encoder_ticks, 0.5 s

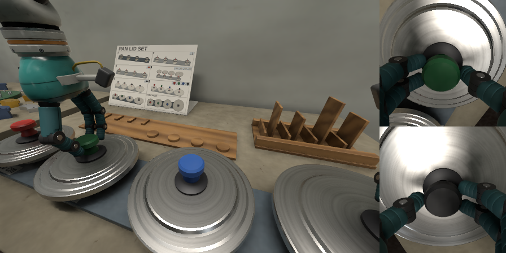R joints 122 61 -121 130 92 -51 99, 344 -168 84, 0 0 -100, 97 -24 0, 35, tips 0 -28 146, 12 25 147, -12 24 147. L joints 69 89 -66 134 -96 76 -96, 333 292 82, 1 0 -100, -94 -35 -1, 34, tips 0 26 146, 12 -26 147, -12 -26 147. Torso joints 467. Base. Head 19 29. Camera 193 30 234, 83 29 -49, 33 -94 0
3436,2747,668,3532,3093,1463,3172,35,0,-28,146,12,25,147,-12,24,147,2830,3061,1294,3572,960,2912,951,34,0,26,146,12,-26,147,-12,-26,147,467,0,0,2048,2267,2378

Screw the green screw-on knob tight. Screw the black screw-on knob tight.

3447,2747,659,3535,3097,1469,3478,17,0,-14,142,12,14,144,-12,16,144,2832,3062,1297,3575,962,2917,647,16,0,10,141,12,-13,143,-12,-13,143,466,0,0,2048,2265,2377
